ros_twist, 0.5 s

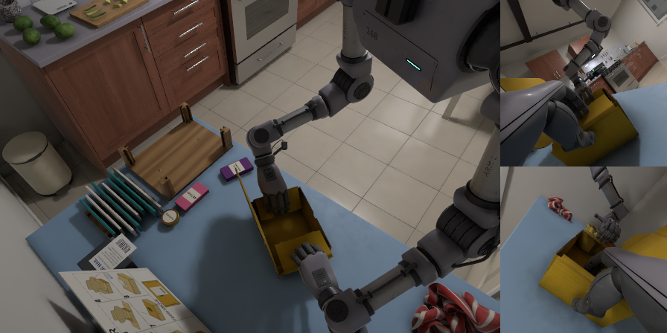R 271 -98 38, 2 22 -97, 8 97 22, 41, tips 15 23 125, 23 79 125, 5 80 126, -14 79 122, -34 76 110. L 289 125 82, -5 -62 -78, 7 78 -62, 33, tips 15 -23 125, 23 -71 126, 5 -70 125, -13 -72 121, -33 -73 109. Base. Camera 545 431 963, -21 -60 -78, -92 40 -6

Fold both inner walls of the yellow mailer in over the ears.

right_twist: {linear: {x: 0.000, y: 0.000, z: 0.000}, angular: {x: 0.00, y: 0.00, z: 0.00}}
right_gripper: {position: 0.026}
right_thumb: {thumb_x: 0.000, thumb_y: 0.000, thumb_z: 0.000}
right_index: {index_x: 0.000, index_y: 0.000, index_z: 0.000}
right_middle: {middle_x: 0.000, middle_y: 0.000, middle_z: 0.000}
right_ring: {ring_x: 0.000, ring_y: 0.000, ring_z: 0.000}
right_little: {little_x: 0.000, little_y: 0.000, little_z: 0.000}
left_twist: {linear: {x: 0.020, y: 0.113, z: 0.069}, angular: {x: -0.21, y: 0.01, z: 0.01}}
left_gripper: {position: 0.032}
left_thumb: {thumb_x: 0.000, thumb_y: -0.005, thumb_z: 0.000}
left_index: {index_x: 0.001, index_y: 0.003, index_z: -0.001}
left_middle: {middle_x: 0.000, middle_y: -0.001, middle_z: 0.000}
left_ring: {ring_x: -0.001, ring_y: 0.000, ring_z: 0.000}
left_little: {little_x: 0.001, little_y: 0.001, little_z: 0.000}
cmd_vel: {linear: {x: 0.000, y: 0.000}, angular: {z: 0.000}}
